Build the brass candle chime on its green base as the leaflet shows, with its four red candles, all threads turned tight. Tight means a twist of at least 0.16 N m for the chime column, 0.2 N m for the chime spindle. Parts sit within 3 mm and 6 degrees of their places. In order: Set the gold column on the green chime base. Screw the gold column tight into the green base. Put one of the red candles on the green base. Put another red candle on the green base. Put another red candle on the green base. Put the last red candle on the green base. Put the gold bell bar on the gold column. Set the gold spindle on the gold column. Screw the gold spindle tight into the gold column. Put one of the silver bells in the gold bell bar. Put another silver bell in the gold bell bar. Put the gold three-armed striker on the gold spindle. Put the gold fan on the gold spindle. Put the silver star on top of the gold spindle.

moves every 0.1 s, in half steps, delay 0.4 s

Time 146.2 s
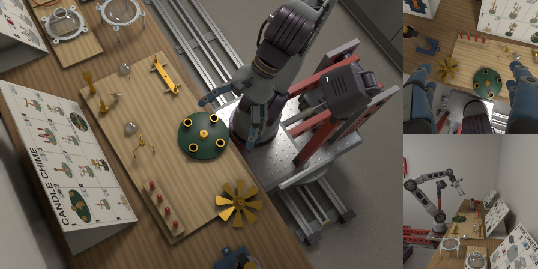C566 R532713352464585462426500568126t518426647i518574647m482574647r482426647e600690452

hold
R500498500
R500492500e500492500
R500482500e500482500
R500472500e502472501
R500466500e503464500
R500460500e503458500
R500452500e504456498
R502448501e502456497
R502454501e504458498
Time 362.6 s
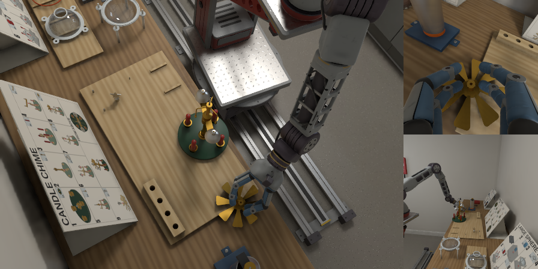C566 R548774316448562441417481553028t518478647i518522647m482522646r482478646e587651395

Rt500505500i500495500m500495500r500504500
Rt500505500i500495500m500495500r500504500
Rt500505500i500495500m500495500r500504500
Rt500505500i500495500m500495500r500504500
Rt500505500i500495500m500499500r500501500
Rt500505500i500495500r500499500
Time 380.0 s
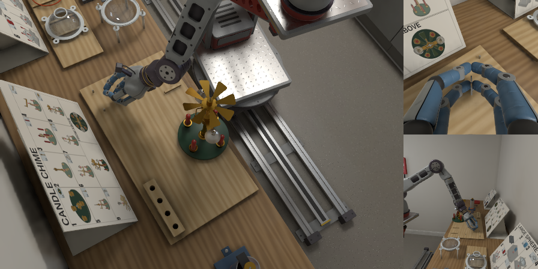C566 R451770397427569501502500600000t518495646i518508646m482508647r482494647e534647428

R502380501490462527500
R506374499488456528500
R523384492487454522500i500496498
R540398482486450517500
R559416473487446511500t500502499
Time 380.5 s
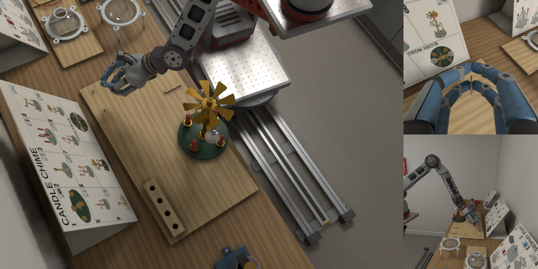C566 R451754397422562492490501600000t518495646i518508646m482508647r482494647e540636434

R578434462489442505500
R595450452491438499500
R606460448495434494500i500497499
R611466444500432493500
R612468442506432495500
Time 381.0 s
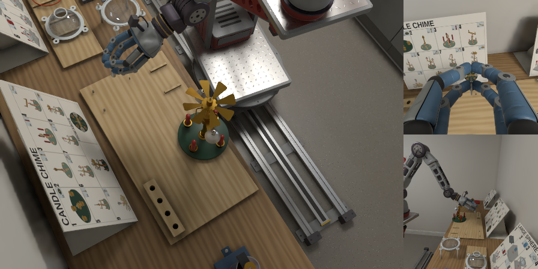C566 R460724393425544451448507585000t518495646i518508646m482508647r482494647e551619452

R612468442513430495500
R613468441521428498500
R609470443527430504500
R600472446529436508500
R581476455526446511500
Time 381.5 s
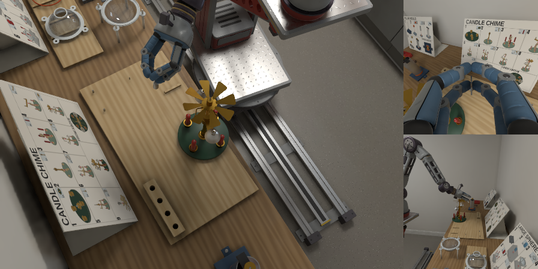C566 R489712378466545417410511542000t518495646i518508646m482508647r482494647e561612460

R558482467522462511500
R534490480514478508500t500503499
R514494490505490503500
hold
hold
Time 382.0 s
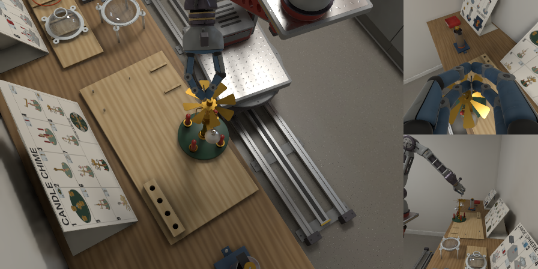C566 R518705365511564424401503487000t518495646i518508646m482508647r482494647e570609459

hold
R494504518
R492508536498498499500
R494514530
R495520514
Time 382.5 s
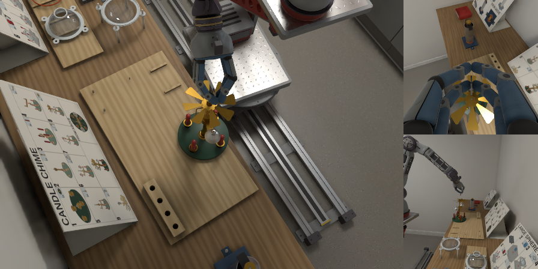C566 R523704362516569429403500477000t518495646i518508646m482508647r482494647e571609458

R499516504
hold
hold
hold
R500502500
